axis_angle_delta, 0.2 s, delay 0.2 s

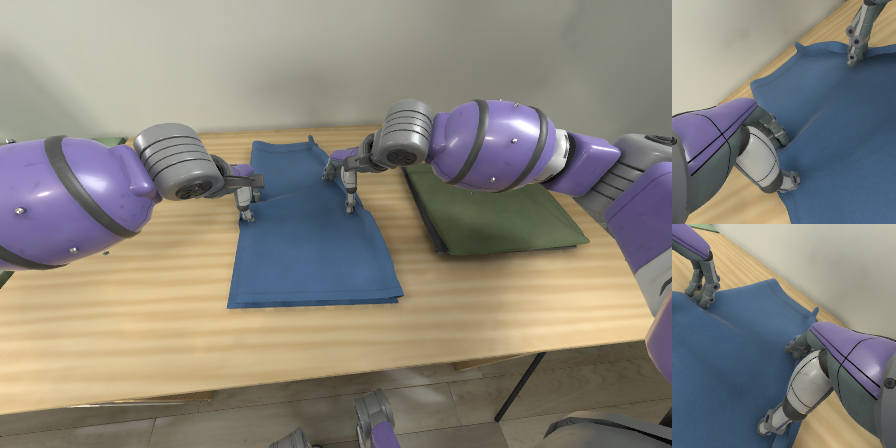R 531 -172 18, 2 18 -98, 100 9 3, 96, tips 16 -7 124, 21 106 124, 4 106 125, -12 107 122. L 559 16 18, 1 0 -100, -96 29 -1, 41, tips 15 -19 124, 21 -74 125, 4 -76 125, -13 -69 122. Base. Head -22 52. Camera 187 -28 378, 57 -23 -79, -37 -93 0

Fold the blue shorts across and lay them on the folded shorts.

right position: 0.0 0.0 -0.1; rotation: 0.11 0.66 -0.75 0.2; thumb: -0.1 0.0 0.0; index: 0.0 -0.1 0.0; middle: 0.0 0.2 0.1; ring: -0.1 -0.1 0.0
left position: -0.1 0.1 -0.4; rotation: 0.29 0.96 0.06 0.5; gripper: 4.0; thumb: -0.1 0.1 0.0; index: 0.0 0.1 -0.1; middle: 0.0 0.2 0.0; ring: 0.0 -0.1 0.0
